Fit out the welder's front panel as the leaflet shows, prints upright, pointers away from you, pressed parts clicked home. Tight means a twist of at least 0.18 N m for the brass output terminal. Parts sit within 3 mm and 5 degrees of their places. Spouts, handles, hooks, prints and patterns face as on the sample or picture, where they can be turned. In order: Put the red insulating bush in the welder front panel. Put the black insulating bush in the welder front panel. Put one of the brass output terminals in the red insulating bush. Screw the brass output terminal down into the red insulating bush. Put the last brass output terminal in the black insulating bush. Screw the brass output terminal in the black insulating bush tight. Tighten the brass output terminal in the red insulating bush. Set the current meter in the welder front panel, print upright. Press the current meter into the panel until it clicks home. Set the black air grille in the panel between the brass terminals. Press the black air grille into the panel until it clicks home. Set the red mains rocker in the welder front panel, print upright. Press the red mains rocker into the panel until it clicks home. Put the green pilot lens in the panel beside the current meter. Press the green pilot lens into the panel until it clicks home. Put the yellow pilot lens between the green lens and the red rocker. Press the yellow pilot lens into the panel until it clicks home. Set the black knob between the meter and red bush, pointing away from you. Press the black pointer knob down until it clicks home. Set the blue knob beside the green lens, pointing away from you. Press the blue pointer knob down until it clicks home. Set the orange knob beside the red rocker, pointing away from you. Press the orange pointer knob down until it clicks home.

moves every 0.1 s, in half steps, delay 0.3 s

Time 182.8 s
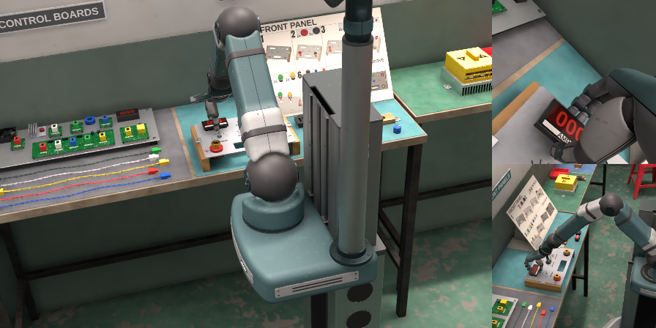C534 R458761700501600500474501597037t515521624i521573625m504573625e485648611

Rt500496500i500503500m500503500
hold
R500498500
R500490500
R500484500t500506500i500495500m500494500
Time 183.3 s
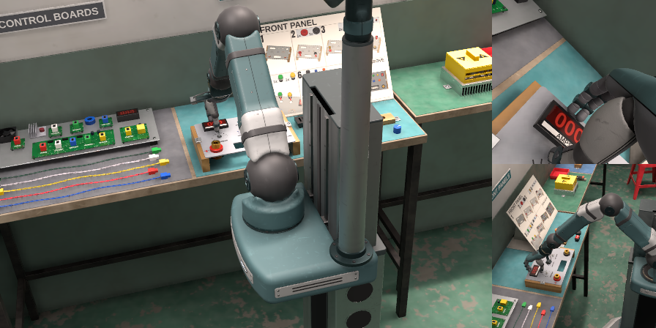C534 R457761700501600500474501597049t515515624i521579625m504579626e485648611

R502482498500502500500
R502484498t500506500i500495500m500494500
R502490498t500501500i500498500m500499500
R500496498502500500500t500505499i500497499m500498499
Rt500502500i500497500m500498500
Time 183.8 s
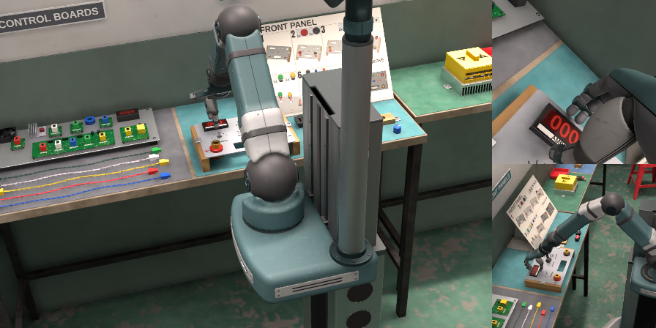C534 R458757700500600499475501597038t515520624i521574625m504572626e485646609

Rt500505499i500497499m500497499
Rt500503500i501497500m500496500
Rt500503500i501497500m500495500
Rt500502501
Rt500503500i500497500m500495500
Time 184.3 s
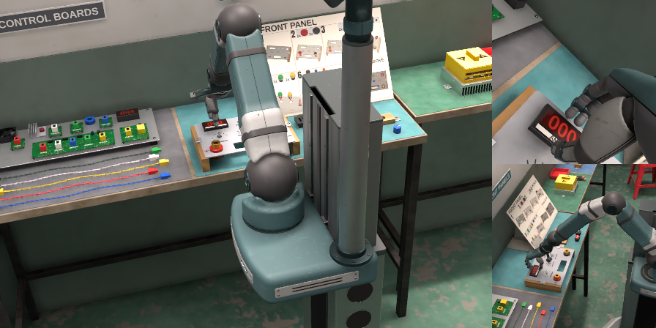C534 R458757700500600500474500597030t516525624i521570625m504569625e485646609

Rt499504500i500497500
Rt499504500i500497500
Ri500497500
Rt500502499i500499500m500499500
Rt501510497i499495499m500496499
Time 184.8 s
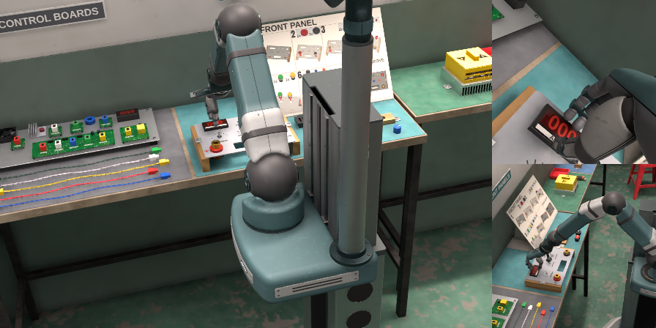C534 R458757700500600500474500597020t515529624i521565625m504563625e485646609

Rt500503499i500499500m500499500
R500504500t501508498i500495499m500498499
R500510500t501513496i500492497m501496498
R500514500t500495502i500501501m500502501
R500514500t499490503
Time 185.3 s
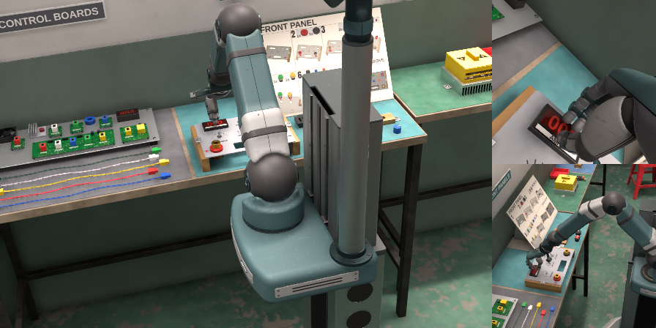C534 R458757700500600500474500597010t516536623i521561624m504561625e485646609

R500514500
R500518500t499492502i500505502m500503501
R500524500498500500500t499491502i500506502m500504501
R500530498t499490502i500507502
R502534498t499489503i500508502m500504502
